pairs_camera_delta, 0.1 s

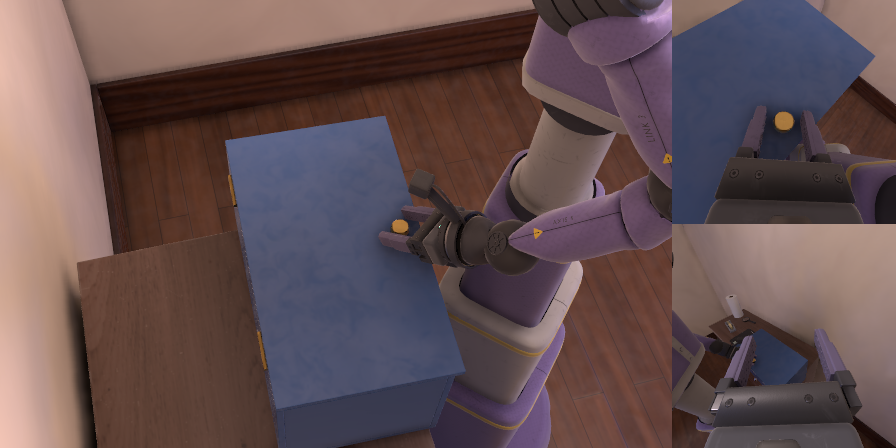R 72 -463 946, -54 74 -39, -84 -50 21, 68. L 83 3 1107, -66 -14 74, 61 -66 43, 40. Camera 2015, 3 -53 -85

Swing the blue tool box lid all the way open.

R: position x=+0 y=+0 z=+0 rotation rx=+0.1 ry=+0.0 rz=+0.0 | L: position x=+1 y=+1 z=+0 rotation rx=-0.1 ry=+0.0 rz=+0.0 grip=-3
